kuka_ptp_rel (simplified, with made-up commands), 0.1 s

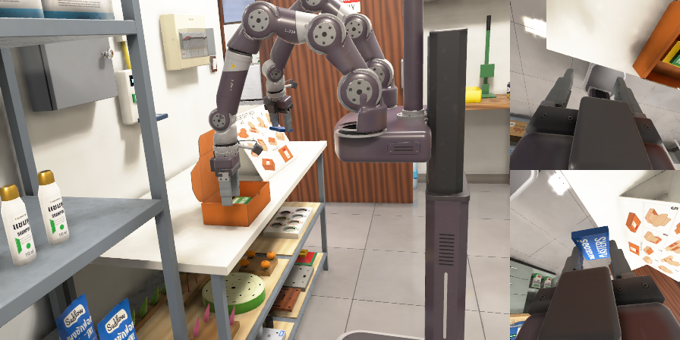R joints -2 22 14 114 -38 34 -36, 414 -255 1029, 4 -34 -94, 94 -30 15, 48. L joints 8 29 32 98 -1 21 1, 421 239 925, 0 0 -100, 15 -99 0, 73. Torso joints 780. Base. Camera -107 1370 1339, 36 -90 -27, -93 -34 -9

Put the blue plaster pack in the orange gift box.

R: PTP_REL {A1 -0.51, A2 1.46, A3 0.24, A4 -1.67, A5 5.37, A6 -0.41, A7 6.02}
R: GRIP(38.3)
